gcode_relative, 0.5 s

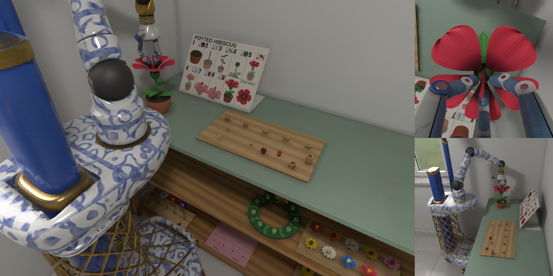R 456 234 248, 0 -3 -100, 24 97 -3, 20, tips 0 -18 146, 15 9 146, -16 9 147. Camera -336 -548 669, 67 43 -61, 54 -84 0

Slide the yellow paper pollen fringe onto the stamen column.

G91 G1 X0.2 Y-0.6 Z48.7 A0.0 B0.0 C0.0 S20.1
